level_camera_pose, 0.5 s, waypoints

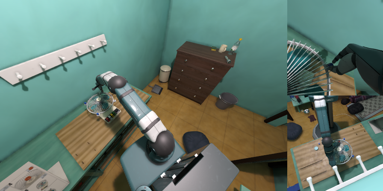R -428 711 667, 0 100 0, -66 0 75, 4, tips 15 34 124, 16 62 126, 7 44 65. Base. Camera 1666, 0 77 64, 100 0 0
R393678417500600500434500575004t500500500i500500500m500500500 B500500500

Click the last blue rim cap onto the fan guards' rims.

R401663413500600500435500576014t500493500i499505500m500500505
